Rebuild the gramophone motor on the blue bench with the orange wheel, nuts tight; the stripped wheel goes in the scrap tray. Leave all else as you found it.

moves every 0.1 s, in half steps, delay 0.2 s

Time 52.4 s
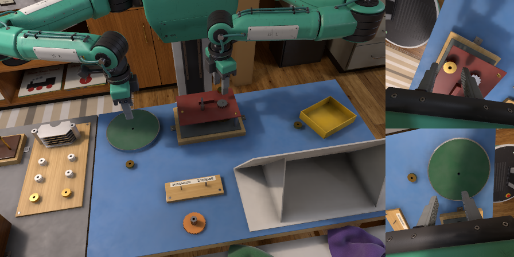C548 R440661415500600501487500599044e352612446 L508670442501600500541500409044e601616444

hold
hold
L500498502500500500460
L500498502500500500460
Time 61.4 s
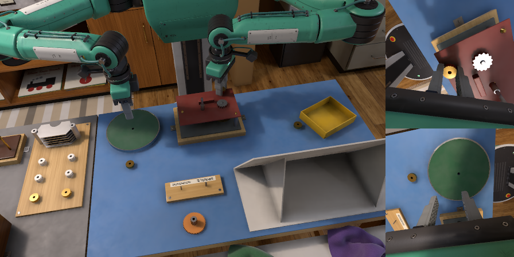C548 R440661415500600500487500599044e352612446 L508671442501600500453501412022e601616444

L500500502500546500512e502494500
L500500502500592500500
L500498502500608500500
L500496502500610502500
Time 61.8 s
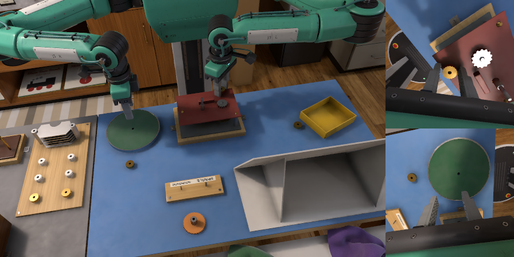C548 R440661415500600501487500599044e352613446 L508672442501600500434501425034e601615444

L502498502502610502500
L502500502502610500500e500498500
L500500502500610500500
L500498502500610500500
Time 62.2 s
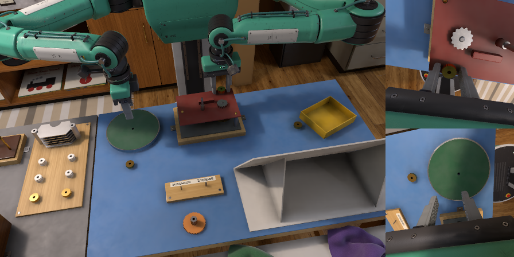C548 R440661415500600501487500599044e352612446 L508671442500600500400500508034e601616444

L502498502500610500500
L502498502500610500500
L502500502500610500500e500498500
L502500502500610500500
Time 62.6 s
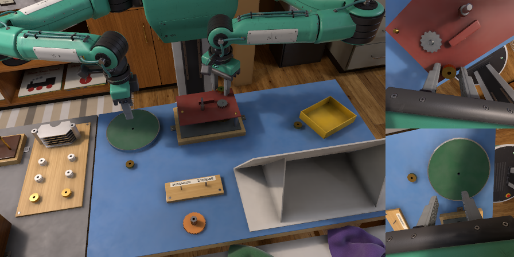C548 R440661415500600501487500599044e352612446 L508671442501600500430500572034e601616444

L502498502500610500500
L500498502500610500500
L500498502500610500500
L502500502500610500500e500500500
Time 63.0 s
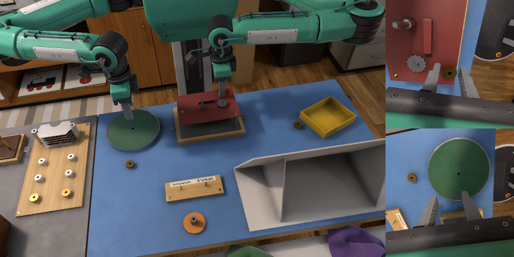C548 R440661415500600501487500599044e352612446 L508671442501600500506500600034e601616444

L502498502500610500500
L502498502500610500500
L502498502502610500500
L502498502502610500500e502500498
